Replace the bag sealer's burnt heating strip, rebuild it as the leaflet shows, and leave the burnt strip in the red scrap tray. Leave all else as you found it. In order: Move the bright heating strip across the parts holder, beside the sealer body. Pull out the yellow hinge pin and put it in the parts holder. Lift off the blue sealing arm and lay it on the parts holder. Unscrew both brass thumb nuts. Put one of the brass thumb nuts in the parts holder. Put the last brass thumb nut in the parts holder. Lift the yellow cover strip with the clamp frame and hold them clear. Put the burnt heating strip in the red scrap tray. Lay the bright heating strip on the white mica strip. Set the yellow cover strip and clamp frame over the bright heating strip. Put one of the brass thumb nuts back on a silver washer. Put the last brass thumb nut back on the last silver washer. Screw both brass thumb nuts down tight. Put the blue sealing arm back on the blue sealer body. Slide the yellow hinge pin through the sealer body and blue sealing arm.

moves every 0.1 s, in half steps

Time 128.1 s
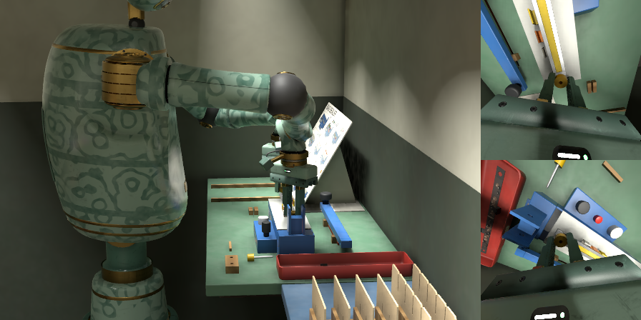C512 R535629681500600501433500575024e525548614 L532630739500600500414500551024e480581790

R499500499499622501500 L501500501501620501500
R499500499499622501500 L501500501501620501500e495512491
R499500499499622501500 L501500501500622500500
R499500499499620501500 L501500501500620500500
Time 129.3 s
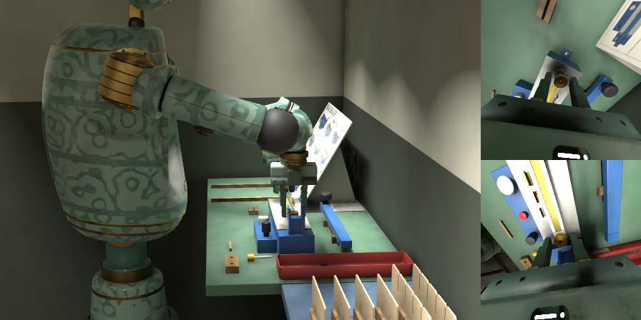C512 R535629681501600500600499496036e521564610 L532630740500600500596500527035e478586787

hold
hold
hold
R499500499500474500500 L500498500500474500500e499504499
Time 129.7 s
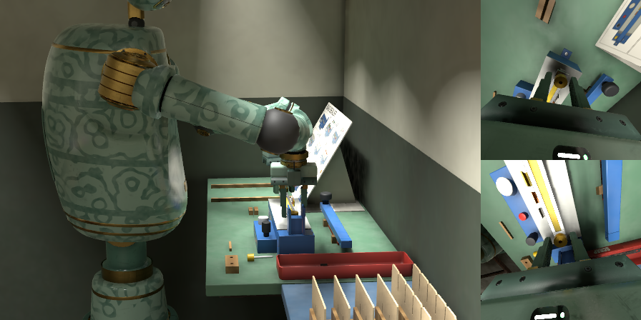C512 R535629681500600500600500497036e521564610 L532630740500600500596500528035e478586787

R499500499500444500500 L500498500500446500500
R500498500500414500500 L499500499500414500500
R500498500501394501500 L499500499499392499500
R500498500501384501500 L500500500499382499500e501492507
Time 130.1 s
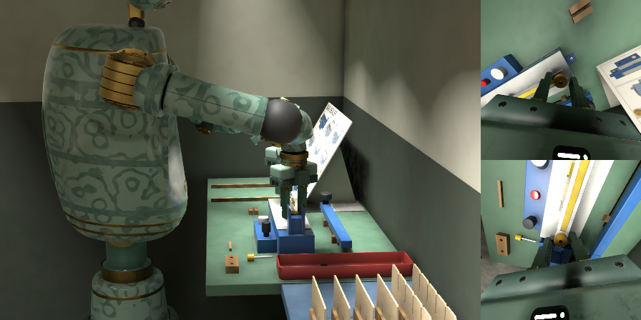C512 R535629681500600500579500561036e522560611 L532630740500600500556500583035e479585788

R499498501500380500500 L499498499500382500500
R497498500500380500500 L499498499500380500500
R499498499501380501500 L499498501500378500500
R500498500503380500500 L499500501500380500500e501492504
